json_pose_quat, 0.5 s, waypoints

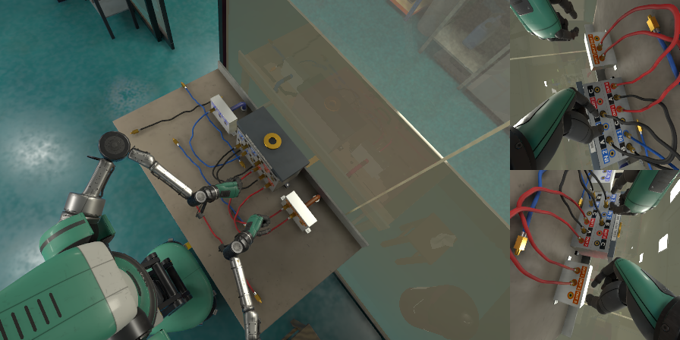R 576 -89 181, 67 -44 -60, 56 83 1, 7, tips 15 31 124, 15 62 126, 6 44 74, -10 40 66, -22 39 59. L 572 148 181, 63 51 -59, -63 78 0, 7, tips 15 -31 125, 16 -62 125, 6 -43 74, -10 -40 66, -21 -39 59. Base. Camera 323 -165 1354, 28 24 -93, 81 -58 9
{"right": {"position": [0.576, -0.089, 0.181], "rotation": [0.430, 0.261, 0.855, -0.127], "gripper": 0.007, "thumb": [0.015, 0.031, 0.124], "index": [0.015, 0.062, 0.126], "middle": [0.006, 0.044, 0.074], "ring": [-0.010, 0.040, 0.066], "little": [-0.022, 0.039, 0.059]}, "left": {"position": [0.572, 0.148, 0.181], "rotation": [0.429, -0.298, 0.839, 0.151], "gripper": 0.007, "thumb": [0.015, -0.031, 0.125], "index": [0.016, -0.062, 0.125], "middle": [0.006, -0.043, 0.074], "ring": [-0.010, -0.040, 0.066], "little": [-0.021, -0.039, 0.059]}, "base": [0.000, 0.000, 0.000]}

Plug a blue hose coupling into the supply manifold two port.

{"right": {"thumb": [0.015, 0.032, 0.125], "middle": [0.006, 0.043, 0.073], "little": [-0.021, 0.039, 0.059]}, "left": {"thumb": [0.015, -0.031, 0.124], "index": [0.015, -0.062, 0.125], "middle": [0.006, -0.044, 0.074], "ring": [-0.010, -0.040, 0.065]}, "base": [0.002, 0.048, 0.000]}
